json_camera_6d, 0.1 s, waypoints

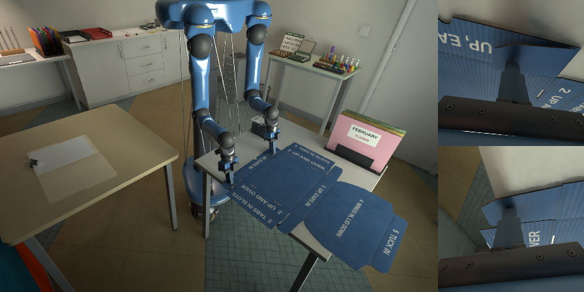R 54 172 1165, 10 90 42, 70 -36 62, 0. L 306 28 1351, 12 93 35, 70 -33 63, 0. Base. Camera 856, 5 -80 -60
{"right": {"position": [0.054, 0.172, 1.165], "rotation": [-0.708, -0.234, 0.667, 0.700, -0.360, 0.617], "gripper": 0.000}, "left": {"position": [0.306, 0.028, 1.351], "rotation": [-0.702, -0.174, 0.690, 0.702, -0.330, 0.631], "gripper": 0.000}, "base": [0.000, 0.000, 0.000]}

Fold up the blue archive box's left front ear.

{"right": {"position": [0.054, 0.175, 1.169], "rotation": [-0.708, -0.238, 0.665, 0.699, -0.364, 0.615], "gripper": 0.000}, "left": {"position": [0.305, 0.032, 1.354], "rotation": [-0.702, -0.174, 0.691, 0.703, -0.328, 0.632], "gripper": 0.000}, "base": [0.000, 0.000, 0.000]}
